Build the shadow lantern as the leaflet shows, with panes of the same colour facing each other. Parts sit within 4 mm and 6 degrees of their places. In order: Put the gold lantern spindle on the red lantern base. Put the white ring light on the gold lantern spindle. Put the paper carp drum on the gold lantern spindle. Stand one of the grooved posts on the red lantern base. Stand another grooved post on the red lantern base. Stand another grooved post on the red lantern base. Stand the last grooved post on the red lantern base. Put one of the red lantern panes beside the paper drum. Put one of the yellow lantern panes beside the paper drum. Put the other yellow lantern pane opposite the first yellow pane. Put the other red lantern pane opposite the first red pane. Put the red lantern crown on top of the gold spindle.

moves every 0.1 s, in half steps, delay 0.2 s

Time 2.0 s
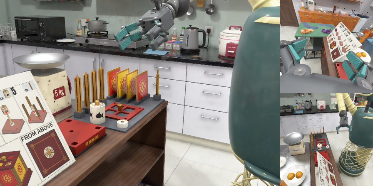C518 R494529446443545431428512568112e587445572

hold
B496500506
B487500520
R502500494 B476499537
B467498551
B462498558
B462498557
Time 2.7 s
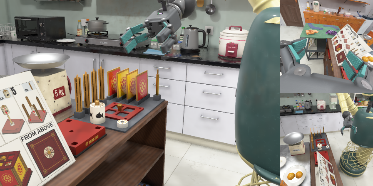C518 R501529431449545427422512562112e584445567

B466498551
B474499537
B486500517
hold
R495500507
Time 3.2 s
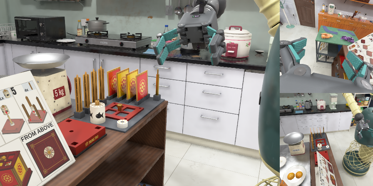C518 R522529400462545419413512547112e579444547

hold
hold
hold
hold
hold
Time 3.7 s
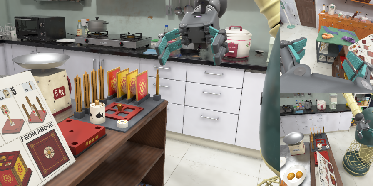C518 R523529400462545419413512547112e579445546

hold
hold
R497498501
R493496506499502502500
R490494513499504502500
R485490522499504504500
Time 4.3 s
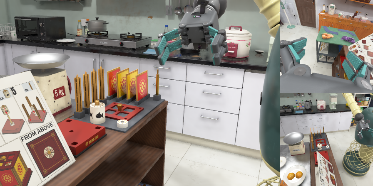C518 R522529400462545419413512547112e579445546

R478486528499506504500
R472482534496508505500e509510533
R469480542496510505500e509516542
R465480551498510506500
R463478556497512507500
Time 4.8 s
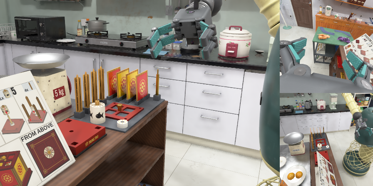C518 R517526407457542420415510551112e582446552

R460476564496514509500e519516550
R457478571497516507500e521520557
R456480581497516507500
R455480588497518507500e531524559
R455482594499520508500e534526561
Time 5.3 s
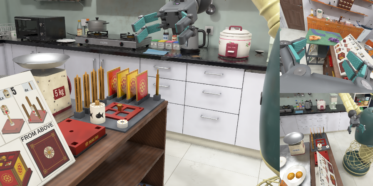C518 R506520423445536425421507561112e587450566

R456484603499520508500e538528562
R457488610500522506500e542530563
R461494616500522504500e542534563
R465498619500522504500e544536562
R469504623500524504500e547538561
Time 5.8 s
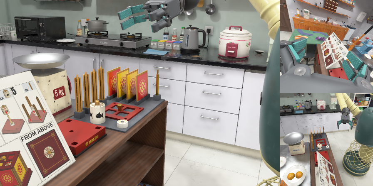C518 R494515451430531436433502574112e596458583

R474510627501524503500e550542560
R478514629503524499500e552546559
R484520631503524497500e554548555
R491528629503524497500e555548551
R496532627503524497500e556548550
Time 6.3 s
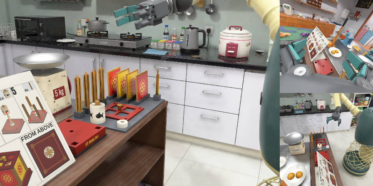C518 R486517485417529452450500587112e610470601

R501536625504522495500e557550546
R507542621505520493500e558550544
R513548616504520491500e558552539
R518550610504520491500e557550535
R522552603504518489500e555548530
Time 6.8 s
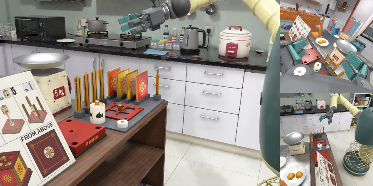C518 R485527520410534471468499595112e626484615

R525550596502516488500e556548528
R528552588502514488500e553548525
R530554578502512488500e550546521
R530552572501510487500e547542516
R530550565500510489500e546540514
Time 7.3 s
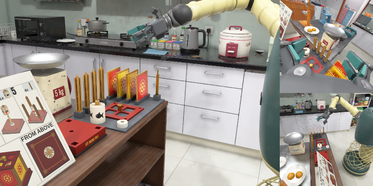C518 R491541549411543486483498599112e642499624

R531546557502510490500e542536512
R531544548502508490500e539534511
R527540541499506491500e534530507
R525536535499504491500e530526505
R521530529501504492500e524524505
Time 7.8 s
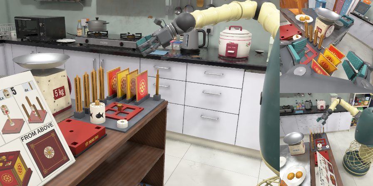C518 R500554566414551493492499600112e654510628

R517526522500504494500e518518503
R515520517500502496500
R511512511500502496500
R506508507
hold
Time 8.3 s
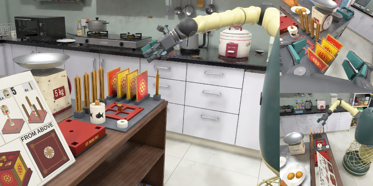C518 R505562574417556496495500600112e661516629

hold
R501500498
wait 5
R501498498
hold
hold
R529504503500498500500
R559508508500496500491
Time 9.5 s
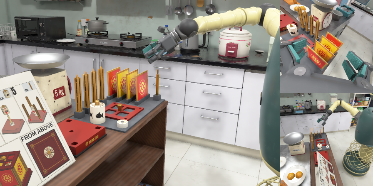C518 R506564575418557496495500600112e662517629

R583506513500492500500
R591506514501486498475
R592504512501476496500
R587500512500470496482
R576500510500468496500
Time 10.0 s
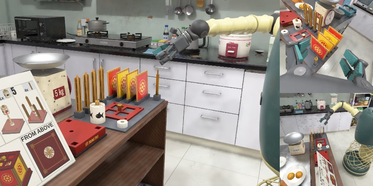C518 R523565578419558492489500599091e681531628

R558504505500470496494
R530508501501480498500
R505514498501490498500
R493514495
R493508495500498500500
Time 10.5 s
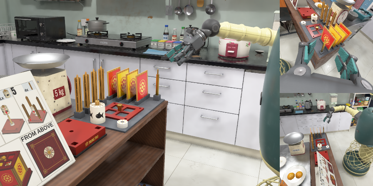C518 R541566580425560472465500594070e700551622

R499502497
hold
hold
hold
R482520491500500500490
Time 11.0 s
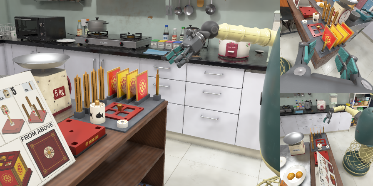C518 R540568580426560471463500593070e699550623

R465542484501500498476
R454556480
R450558479500500500486
R452556479
R456554481
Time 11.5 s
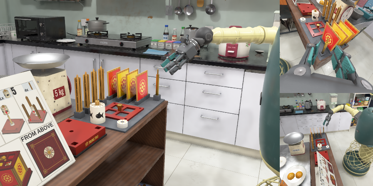C518 R532578576426561471463500593043e692543625

R460548482
R465542484
R470536488
R478528491e466490506
R490514494
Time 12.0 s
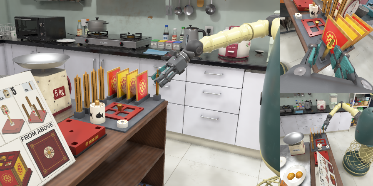C518 R521591572426561470463500593040e675530629

hold
hold
R500500500500500500460
R498500499
hold
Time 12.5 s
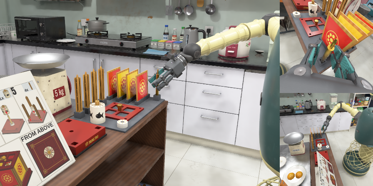C518 R519594571426560470463500593040e670529630

hold
hold
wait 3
R501468498
R498438495
R485430473500502500500
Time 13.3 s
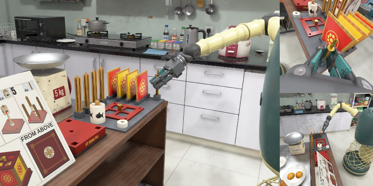C518 R519594571426560470463500593012e670529630

R469442447
R454462426500504500500
R446478413500506500500e397450501
R446486406500506500500
R445488404500506500500
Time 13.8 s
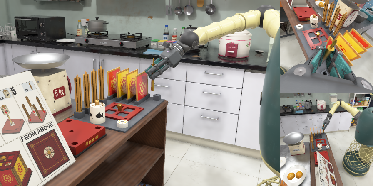C518 R511579558426561472465500594012e661519629

R445488404499506502500
R445488404499506502500
R444486406499506502500
R444486406499506502500e377488468
R444488406500506500500e380488462
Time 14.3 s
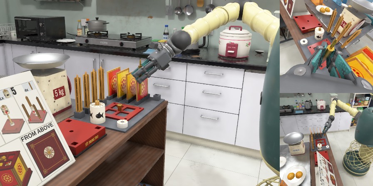C518 R496576532424561477471500596012e629509626

R444488406500506500500
R444488406499506502500
R444488406499506502500
R446490408500506500500
R442492411500506500500
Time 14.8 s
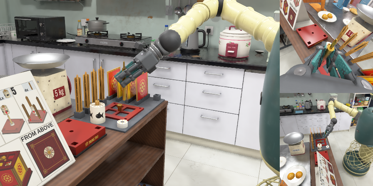C518 R481572506423561481477501597012e595504614

R437500418
R434510427499504502500
R433522440
R435528451
R453524467
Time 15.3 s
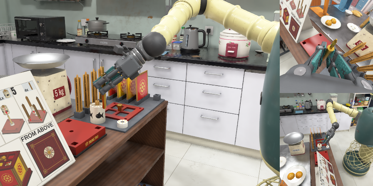C518 R464573484422561485481501598012e568502595

R470516482
R483508493
R492504499
R496502499
R498502499
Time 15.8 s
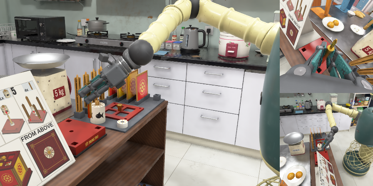C518 R454578477422560485481501598012e557506585

hold
R500500500
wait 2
R476508491
R452518481
R439528474503500499500
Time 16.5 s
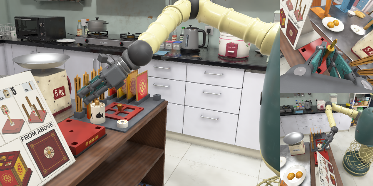C518 R454578477422560485481501598012e556506585

R441528475
R461526485
R479528492
R493528497
R498526499
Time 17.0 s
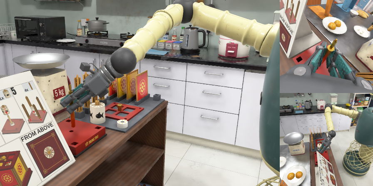C518 R440585471422561485481500598012e547511576

R501516498
hold
hold
hold
R500510500
